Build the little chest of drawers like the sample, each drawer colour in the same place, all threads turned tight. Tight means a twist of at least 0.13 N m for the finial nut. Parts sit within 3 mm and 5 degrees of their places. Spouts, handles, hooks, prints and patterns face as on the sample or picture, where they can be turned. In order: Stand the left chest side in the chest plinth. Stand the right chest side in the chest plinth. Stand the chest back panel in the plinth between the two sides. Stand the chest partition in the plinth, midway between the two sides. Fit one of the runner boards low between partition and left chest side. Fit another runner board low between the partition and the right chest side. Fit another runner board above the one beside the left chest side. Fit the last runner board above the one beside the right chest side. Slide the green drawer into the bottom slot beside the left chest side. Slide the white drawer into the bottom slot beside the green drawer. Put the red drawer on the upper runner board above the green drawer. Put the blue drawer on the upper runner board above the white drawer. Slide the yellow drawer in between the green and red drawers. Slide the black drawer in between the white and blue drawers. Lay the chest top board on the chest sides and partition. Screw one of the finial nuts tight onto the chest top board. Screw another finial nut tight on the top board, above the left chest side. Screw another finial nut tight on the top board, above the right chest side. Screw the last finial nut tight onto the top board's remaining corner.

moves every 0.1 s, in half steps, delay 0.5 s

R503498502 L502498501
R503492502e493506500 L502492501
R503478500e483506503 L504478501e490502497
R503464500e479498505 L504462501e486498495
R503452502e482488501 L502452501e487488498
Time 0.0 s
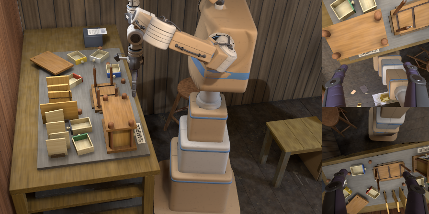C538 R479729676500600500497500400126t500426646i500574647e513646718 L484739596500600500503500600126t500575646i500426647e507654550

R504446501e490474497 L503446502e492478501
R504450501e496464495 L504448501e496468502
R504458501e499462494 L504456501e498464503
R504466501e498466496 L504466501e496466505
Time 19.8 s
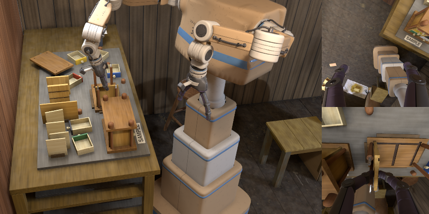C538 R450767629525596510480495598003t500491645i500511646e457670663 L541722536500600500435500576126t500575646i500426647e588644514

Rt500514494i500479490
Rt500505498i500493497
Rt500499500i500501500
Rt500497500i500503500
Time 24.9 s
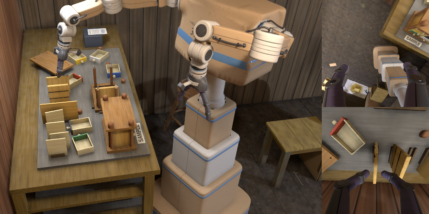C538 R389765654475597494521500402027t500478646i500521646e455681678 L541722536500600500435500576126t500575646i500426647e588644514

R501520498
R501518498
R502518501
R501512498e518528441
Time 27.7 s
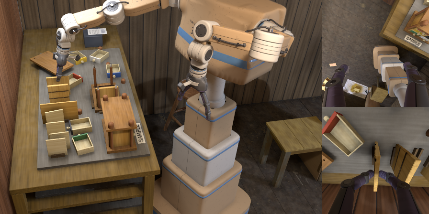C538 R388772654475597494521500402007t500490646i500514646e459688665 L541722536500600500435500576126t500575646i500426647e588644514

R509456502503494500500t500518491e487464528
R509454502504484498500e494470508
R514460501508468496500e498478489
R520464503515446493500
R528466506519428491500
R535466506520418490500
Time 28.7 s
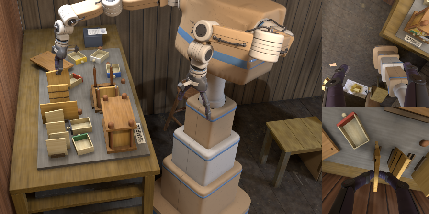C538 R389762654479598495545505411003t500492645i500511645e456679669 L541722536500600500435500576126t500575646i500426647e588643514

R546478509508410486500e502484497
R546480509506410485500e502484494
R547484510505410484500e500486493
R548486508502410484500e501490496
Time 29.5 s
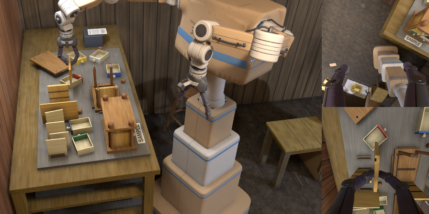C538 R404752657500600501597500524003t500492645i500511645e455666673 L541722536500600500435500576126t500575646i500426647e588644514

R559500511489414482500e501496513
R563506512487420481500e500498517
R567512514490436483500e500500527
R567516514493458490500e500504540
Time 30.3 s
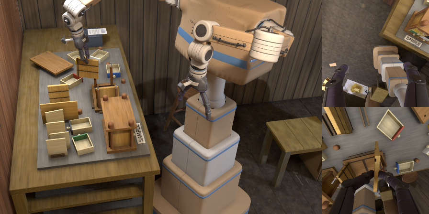C538 R425751661521597507499493600003t500492645i500511645e455660680 L541722536500600500435500576126t500575646i500426647e588644514

R510532517e499532504
R501532518
R499524514500500500500
R502508507
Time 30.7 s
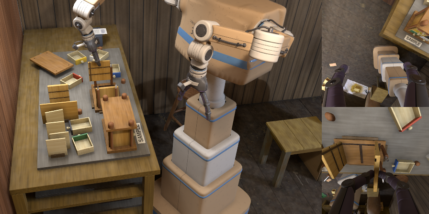C538 R438757665525597508478498597003t500492645i500511645e456661692 L541722536500600500435500576126t500575646i500426647e588644514

hold
hold
hold
hold
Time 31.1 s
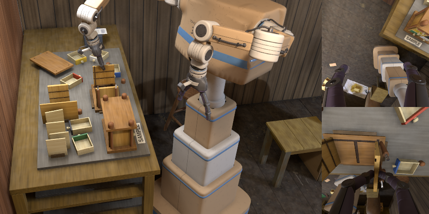C538 R442765668525596508478498598003t500492645i500511645e456667695 L541722536500600500435500576126t500575646i500426647e588644514

hold
R498498499
hold
hold
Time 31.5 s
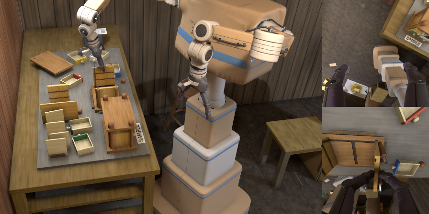C538 R441766669525596508478498597003t500492645i500511645e456667695 L541722536500600500435500576126t500575646i500426647e588644514

R503496500
R502502501
R500506503499502502500
R500506503e500516500
R503506502
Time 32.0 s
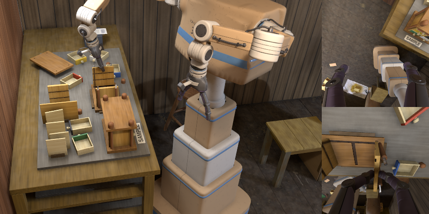C538 R441767669525596508478498598003t500492645i500511645e456668695 L541722536500600500435500576126t500575646i500426647e588644514

R504506501
R503504500
R503502500
hold
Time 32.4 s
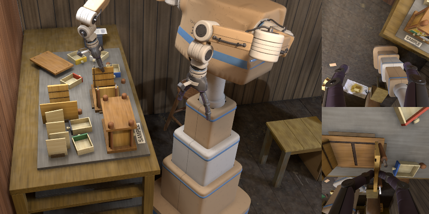C538 R440768669525597507478498598003t500492645i500511645e456668695 L541722536500600500435500576126t500575646i500426647e588644514

hold
R504496501
R506488499
R507484498
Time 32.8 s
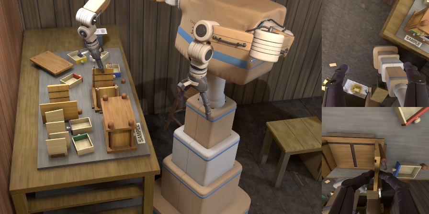C538 R440769669525597507479498598003t500492645i500511645e456670695 L541722536500600500435500576126t500575646i500426647e588644514

R508484496
R507488498
hold
hold
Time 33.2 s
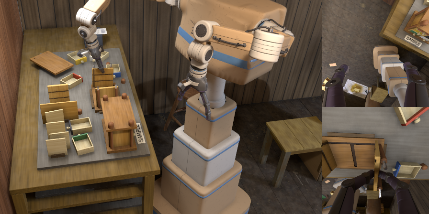C538 R440769669525597507479498598003t500492645i500511645e456670695 L541722536500600500435500576126t500575646i500426647e588644514

hold
R502498501
R502500504500500497500
R502500504
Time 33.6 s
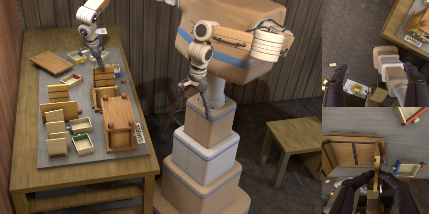C538 R441767669525597507479498598003t500492645i500511645e456669696 L541722536500600500435500576126t500575646i500426647e588644514

hold
hold
hold
R504500501
R504506501502500501500
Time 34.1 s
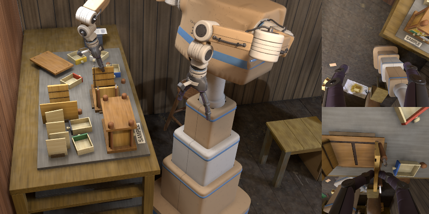C538 R441767669526596507479499598003t500492645i500511645e456669696 L541722536500600500435500576126t500575646i500426647e588644514

R504508501
R504506501
R503502500
hold
hold
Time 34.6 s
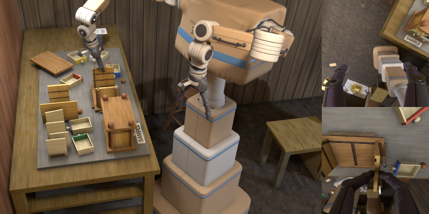C538 R441768669526596507479499598003t500492645i500511645e456670695 L541722536500600500435500576126t500575646i500426647e588644514

Rt500509496i500486494
Rt500501500i500499500
Rt500498500i500502500
Rt500496500i500504500
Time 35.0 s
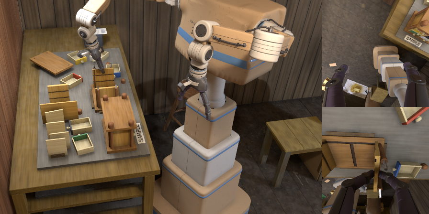C538 R441770669526596508479498598003t500492645i500511645e456671695 L541722536500600500435500576126t500575646i500426647e588644514

Rt500492500i500505500
Rt500491500i500506500
Rt500494500i500503500
hold
R504486501
R504468501i500499501
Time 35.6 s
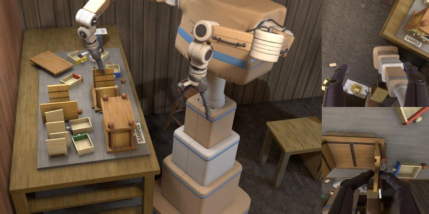C538 R441770669526596508479498598010t500488646i500515646e456671695 L541722536500600500435500576126t500575646i500426647e588644514

R500458497499498502500
R494456491498498503500
R484460478498496509500
R468470459495492516500
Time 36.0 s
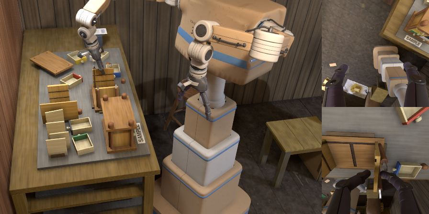C538 R441770669526596508479498598021t500481646i500519646e456671695 L541722536500600500435500576126t500575646i500426647e588644514

R453476443493490522500
R444478431493488527500
R439480421490488530500
R443486418490488530500
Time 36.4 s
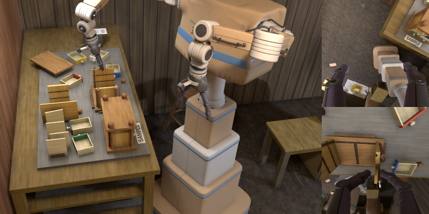C538 R439762668523597506478499597020t500481646i500518647e456667697 L541722536500600500435500576126t500575646i500426647e588644514

R444490414490490530500
R449494410487492531500
R453496406487494531500
R456498405487498531500
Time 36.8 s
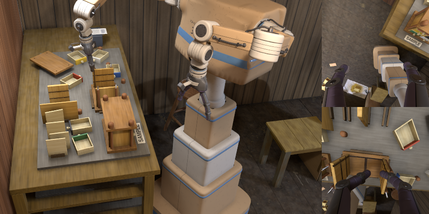C538 R427757655506600503470499595020t500481646i500518647e456664691 L541722536500600500435500576126t500575646i500426647e588644514

R460504403487500531500
R466510401487504531500
R476522408489510529500
R488532422489516524500
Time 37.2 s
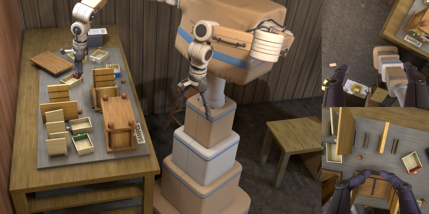C538 R414756636484599495464499593020t500481646i500518647e455664681 L541722536500600500435500576126t500575646i500426647e588644514

R498536439491518518500
R504534461495518514500
R507522480498512509500
R506508492
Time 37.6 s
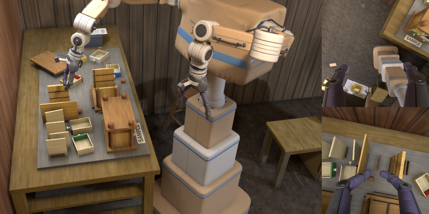C538 R404758614464592488465499594020t500481646i500518647e456668667 L541722536500600500435500576126t500575646i500426647e588644514

hold
hold
hold
hold
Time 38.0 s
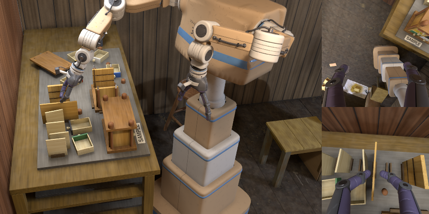C538 R403765602452587489477500597020t500481646i500518647e460677653 L541722536500600500435500576126t500575646i500426647e588643514

hold
R504496505
R502496507
hold
hold
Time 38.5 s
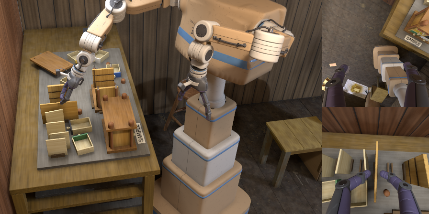C538 R403766602451586489478500598020t500481646i500518647e461678651 L541722536500600500435500576126t500575646i500426647e588643514

hold
R499506502
R493514500
R490518500498502499500
R490516500
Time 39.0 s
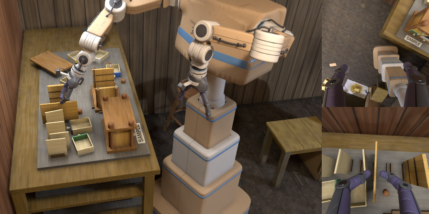C538 R403766602451586489478500598020t500481646i500518647e461678652 L541722536500600500435500576126t500575646i500426647e588644514

R493516502500500500500
R494512501
R499506502
hold
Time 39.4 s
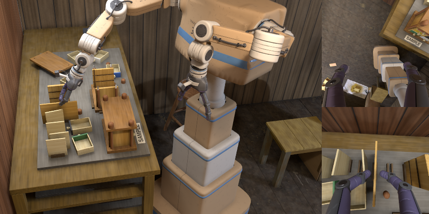C538 R401769602451587490479500598020t500481646i500518647e462680650 L541722536500600500435500576126t500575646i500426647e588644514

hold
hold
R505496504
hold
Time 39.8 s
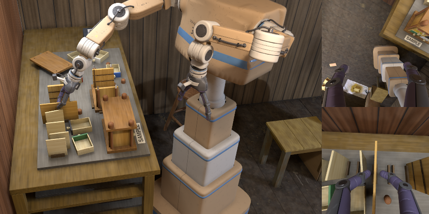C538 R399773601451587490479500598020t500481646i500518647e465685647 L541722536500600500435500576126t500575646i500426647e588643514

R506496505
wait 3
Rt500504501i500494500
hold
Rt500504500
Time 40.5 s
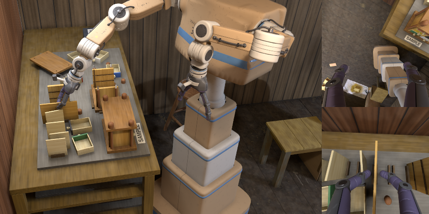C538 R399773601451587489479500598020t500481646i500518647e465685646 L541722536500600500435500576126t500575646i500426647e588644514

Rt500506500i500494500
Rt500506500i500494500
Rt500505500i500494500
Rt500506500i500494500
Rt500506497i500490495
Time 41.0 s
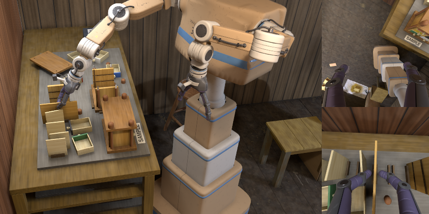C538 R399773601451587489479500598014t500484646i500514647e465685647 L541722536500600500435500576126t500575646i500426647e588644514

Rt500512493i500481489
R505496504t500517490i500474484
R506486502
R505468504i500476486
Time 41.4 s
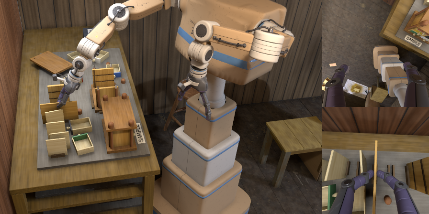C538 R399773601451587489479500598003t500489647i500509647e465685647 L541722536500600500435500576126t500575646i500426647e588644514

R505454504
R505452506
R514454515
R525454531
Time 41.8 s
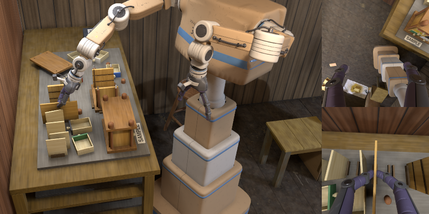C538 R399773601451587490479500598000t500491646i500507646e465685647 L541722536500600500435500576126t500575646i500426647e588644514

R536456546
R543458556
R546462559495510496500
R543464556483526493500e487476565
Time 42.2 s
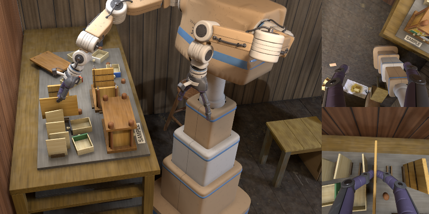C538 R400764602451586489479500598000t500491646i500507646e462679650 L541722536500600500435500576126t500575646i500426647e588643514

R538468550471544486500e491484563
R536470546461560479500e494494565
R531474543456572475500e498502563
R527476537455580474500e501504556
